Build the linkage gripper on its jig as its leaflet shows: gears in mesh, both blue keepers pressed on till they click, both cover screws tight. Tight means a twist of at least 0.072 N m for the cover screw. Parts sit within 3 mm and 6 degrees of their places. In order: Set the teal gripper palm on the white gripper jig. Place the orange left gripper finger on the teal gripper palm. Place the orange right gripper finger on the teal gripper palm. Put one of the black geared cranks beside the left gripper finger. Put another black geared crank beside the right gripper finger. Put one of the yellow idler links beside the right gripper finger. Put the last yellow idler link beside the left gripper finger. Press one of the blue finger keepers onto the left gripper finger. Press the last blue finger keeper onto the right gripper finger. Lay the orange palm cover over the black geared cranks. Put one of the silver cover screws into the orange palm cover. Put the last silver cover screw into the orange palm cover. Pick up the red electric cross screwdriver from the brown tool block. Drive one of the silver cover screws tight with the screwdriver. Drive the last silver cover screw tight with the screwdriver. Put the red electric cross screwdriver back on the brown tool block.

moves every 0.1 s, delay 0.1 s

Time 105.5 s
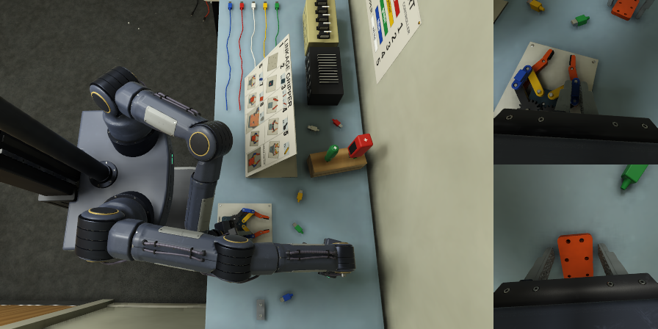C573 R563779252500600500525500597070e491689252 L502771269569571513519500402017e475682322

R498499501500500499460
R498499501500500499460
R498499501500500500490
R499499501499500500490
R498492501499500500490 L499493501
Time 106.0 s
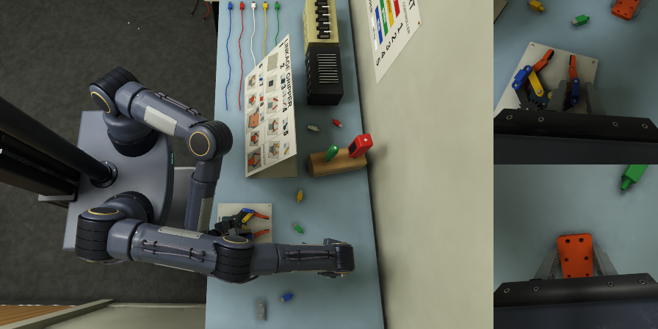C573 R563779252500600500525500597051e491688251 L502771269569571513519500402028e475682322

R498479500500501500500e498489495 L499482502
R493474498500505500500 L500472510500502499500
R485480496500512500500 L503468524501505498500
R478488495500517500500 L505468536501508498500
R476493493500520500500 L506470542500509498500
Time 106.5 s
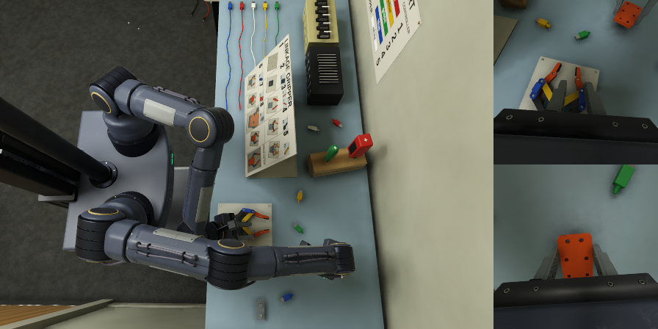C573 R558770250500600500539500592051e488675247 L503758278571570509512500401028e477670333

R476496492500520500500 L505472543500509497500
R476497492500520500500 L506471544500509497500
R475497493500520500500 L506471545501509497500
R475498493500520500500 L506471545500509497500e493471555
R476497493500519500500 L505472543500508497500e489473556
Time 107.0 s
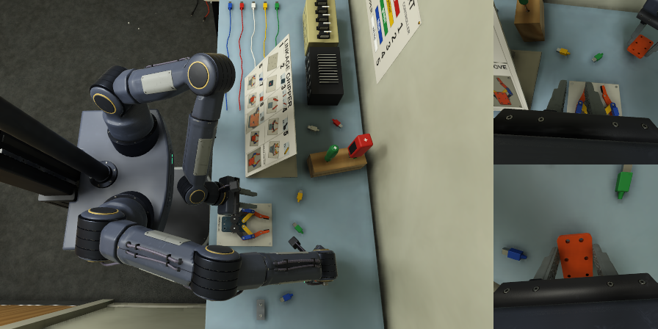C573 R547769247500600500566500575051e483665244 L506745298575566498497500400028e478656353

R477497494501520500500 L505471544500509497500
R478497495500520500500 L506471544500509497500
R478498497500520501500 L506471544500509497500
R478498499500519501500 L506472542499509498500
R479497500500519500500 L505473541499508498500
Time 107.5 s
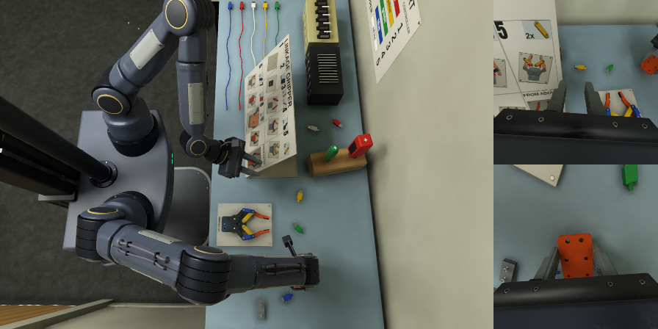C573 R536768244500600500588500547051e479656244 L509730320577562485481500402028e466641382

R479497502500520500500 L504476536500507498500
R481497504500520500500 L503483526500506498500
R482498505500520500500 L502490516
R482498506500519500500
R482498506500519500500 L499498501
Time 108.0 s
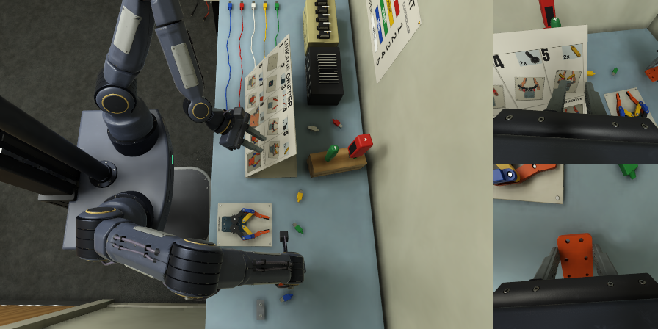C573 R526768245500600500599500512051e475649247 L511722334576560477472500404028e447631399

R482498507500520500500
R482498507500520500500
R482498507500520500500
R482497507500519500500
R481498507500520500500
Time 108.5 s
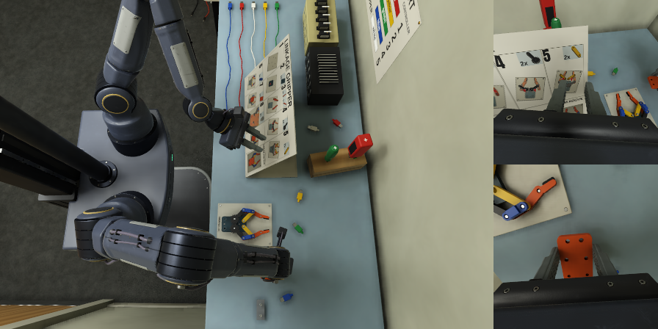C573 R517767249500600500597500477051e473644252 L511721334576560477472500404028e446631399

R482498507500520500500
R483498508500519500500
R483497510500519500500
R484498511500519500500
R484498513500520500500
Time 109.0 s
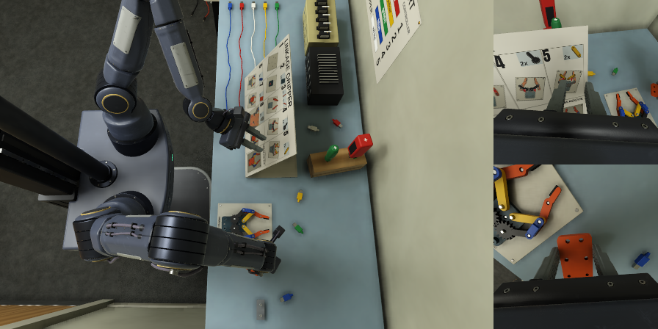C573 R508766253500600500583500444051e470640258 L511721334576560478472500404028e446631399

R485498514500520500500
R485498517500520500500e495495513
R486498518500519500500e496495514
R487498519501519500500e496496518
R488498521501520500500e495496522
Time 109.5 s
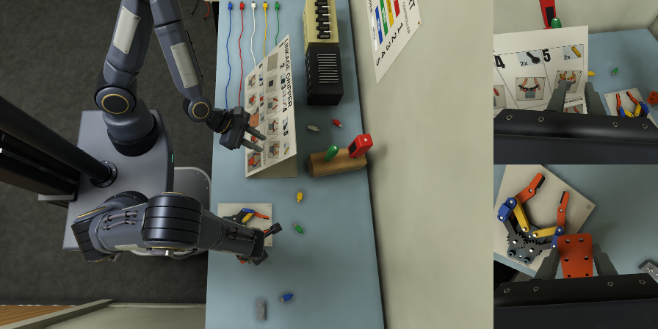C573 R501765261500600500558500419051e467636266 L511721334576560478472500404028e446631399

R488498521500520500500e495497523
R488498521500519500500e494497523
R487498521500519500500e493497523
R487498522500520500500e492499527
R488498522500520500500e491500532
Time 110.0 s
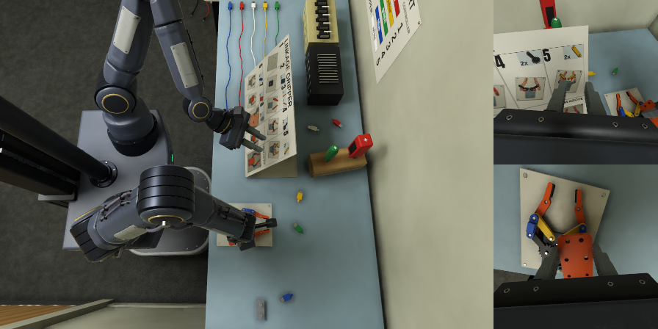C573 R495764273500600500522500402051e463634280 L511721334576560478472500404028e446631399

R488500521500519500500e491502533
R491506516500515500500e496507528
R494514510500509500500e505512519
R497515504e510513510
R498509501501501500500e507507503
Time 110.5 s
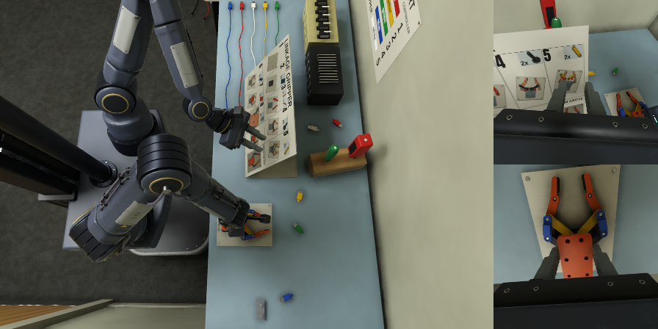C573 R491768281500600499500499400051e461637292 L511721334576560477472500404028e446631399

Re502502500
hold
hold
hold
R500499499
R500500498 L500500499
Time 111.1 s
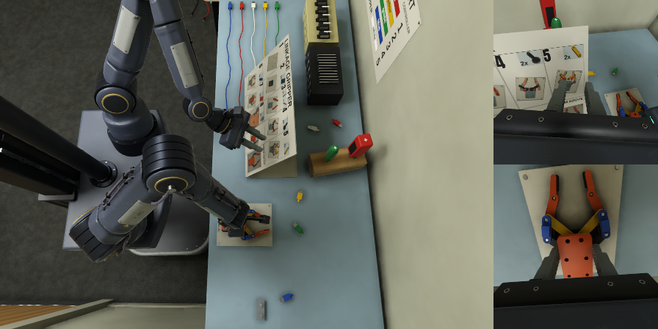C573 R491770281500600500500500400051e463638293 L511721334576560477472500404028e446631399

R500500498
hold
L499499499
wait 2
R499501500499500500500
R499503499
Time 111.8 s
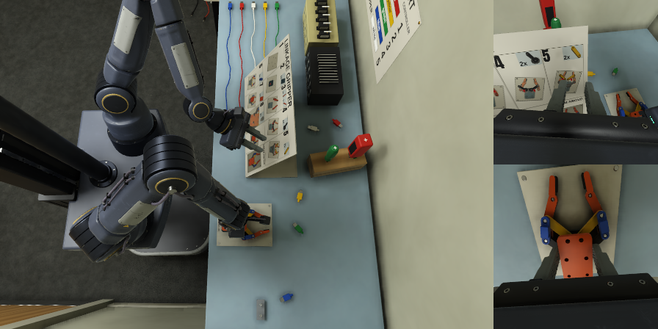C573 R491770280500600500500500400051e463639292 L511722334576560477472500404028e447631399

R499504499e503505505
R499503499e503505505
R499503500e502504504
R499503500
R499503500
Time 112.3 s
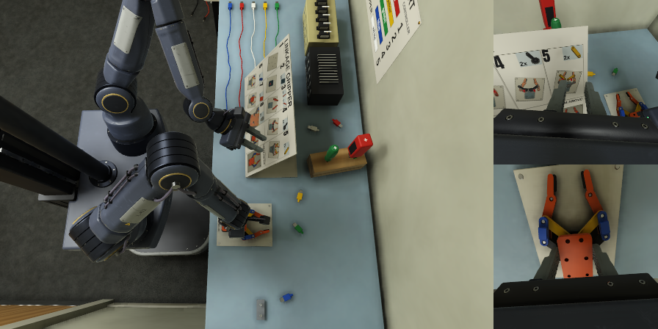C573 R491771280500600499500499400051e464640294 L511722334576560477472500404028e447631399

R499505500
hold
hold
R499501500
R499498500
R499495500
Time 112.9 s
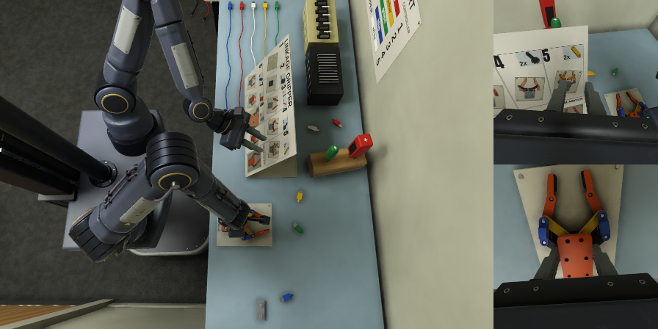C573 R491771280500600499500499400051e464640295 L511722334576560477472500404028e447631399

R499493499
hold
hold
hold
R499501500
R498503500
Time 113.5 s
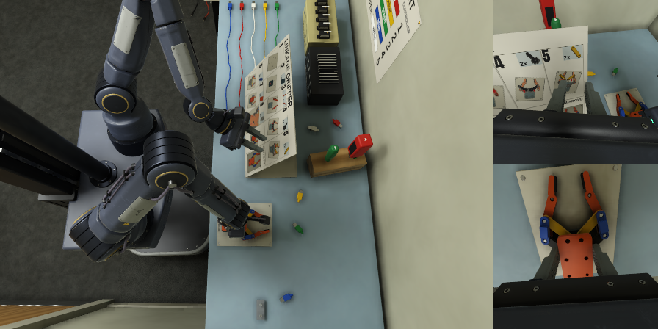C573 R491770280500600499499499400051e463639295 L511722334576560477472500404028e447631399

R498503500
R498503500
R499503500
R499503499
R500503499
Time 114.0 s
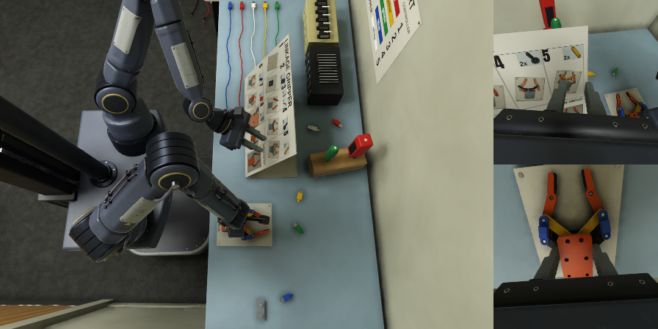C573 R491772280500600499500499400051e464640295 L511722334576560477472500404028e447631399

R500503499
hold
hold
hold
R499500500500499500514
R499500500500499500505
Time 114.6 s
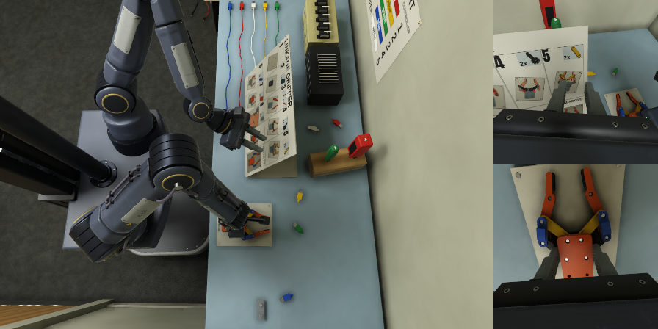C573 R491773280500600499499499400051e465641294 L511722334576560477472500404028e447631399

hold
hold
R499497500
R499487499
R500478496500498500500
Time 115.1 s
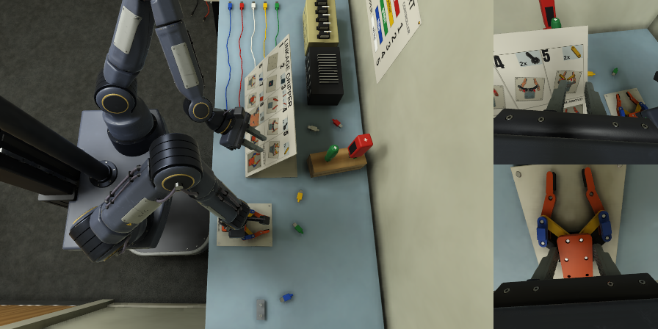C573 R491773280500600499500499400056e465641294 L511722334576560477472500404028e447631399

R503480487500492500500
R505489478500485500500
R507496472500482500500
R508499471500481500500
R508500472500481500500
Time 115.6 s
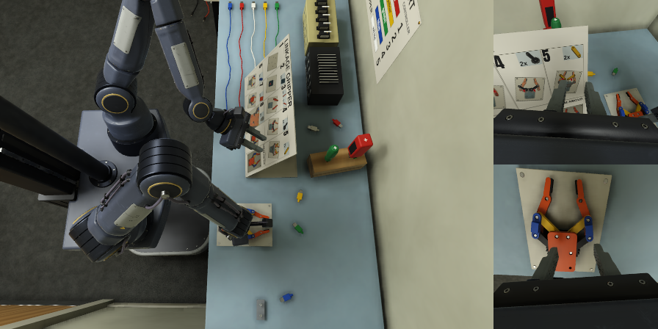C573 R493766273500600500518500402056e462636288 L511722334576560477472500404028e447631399

R507499472500481500500
R507499472500481499500
R507500472500481499500
R507500472500481500500
R507500473500481500500
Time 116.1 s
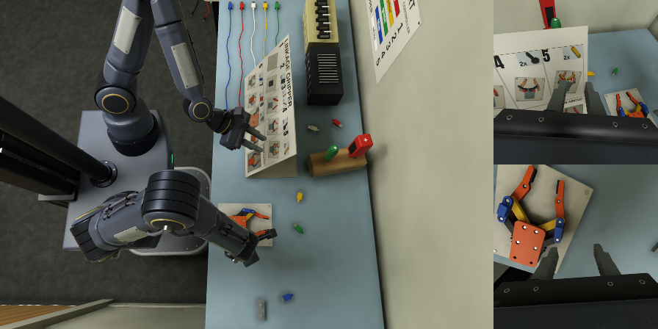C573 R497766258500600500550500413056e466636274 L511722334576560477472500404028e447631399

R508500472500481500500
R507500472500481500500
R507499473500481500500
R507499472499481499500
R507500473499482500500
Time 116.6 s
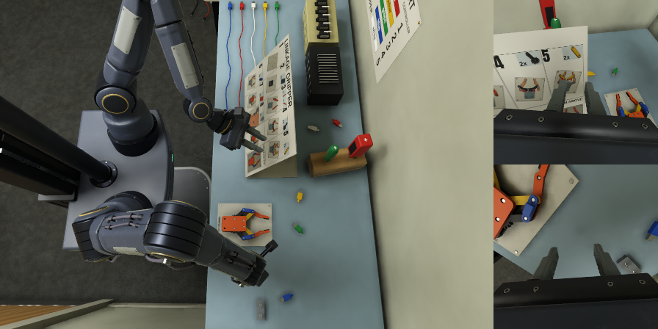C573 R501766244500600500577500436056e468638261 L511722334576560477472500404028e447631399

R507500473500482500500
R508500473500481500500
R508499471500481500500
R507499473500481500500
R507499473500481500500
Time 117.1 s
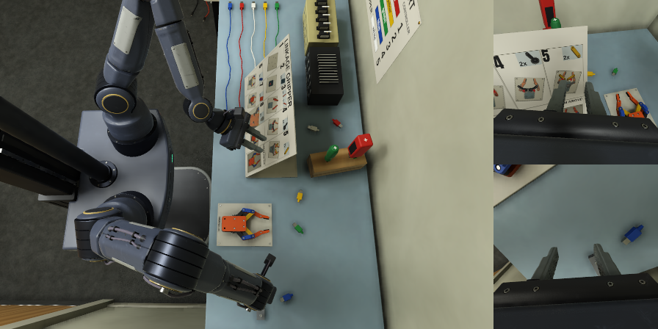C573 R506766230500600500594500465056e469641249 L511722334576560477472500404028e447631399

R507500473500481500500
R506500475500483500500
R504500480500487499500
R503499487500491499500
R502499494500495500500
